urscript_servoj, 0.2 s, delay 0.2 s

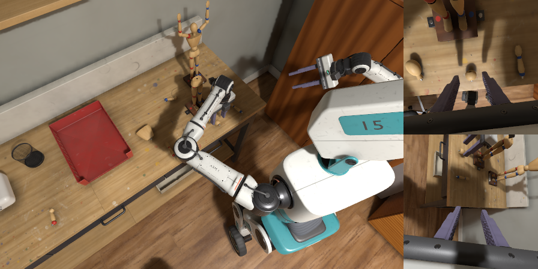R joints 89 64 -59 121 95 -73 -44, 476 -157 225, 50 50 -71, 79 8 61, 50. L joints 88 37 -78 91 88 -101 -109, 502 191 55, 1 1 -100, 29 -96 0, 56. Torso joints 318. Base. Camera -29 505 1040, 43 -19 -88, -36 -93 2
servoj([1.5592, 1.1109, -1.0230, 2.1192, 1.6521, -1.2704, -0.7690]) # right
rq_move(156) # right
servoj([1.5382, 0.6536, -1.3643, 1.5951, 1.5350, -1.7583, -1.9102]) # left
rq_move(143) # left
set_torso([0.318])
set_base([0.000, 0.000, 0.0000])

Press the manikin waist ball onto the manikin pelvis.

servoj([1.4753, 0.6523, -1.3825, 1.5754, 1.4997, -1.7065, -1.9148]) # left
rq_move(223) # left
set_base([0.000, 0.000, -0.0001])
